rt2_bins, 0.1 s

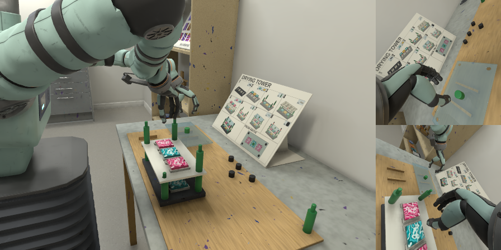R 431 -66 206, 1 0 -100, 81 58 1, 31, tips 13 18 105, 20 61 106, 5 62 105. L 593 183 132, 0 0 -100, -89 46 0, 37, tips 13 -15 104, 20 -64 105, 5 -64 105. Base. Camera 228 -714 450, 35 86 -37, 93 -37 3

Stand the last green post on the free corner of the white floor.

0 138 112 127 128 128 120 155 128 128 128 128 128 128 128 128 128 128 128 128 128 128 128 140 128 128 128 128 128 128 128 128 128 128 128 128
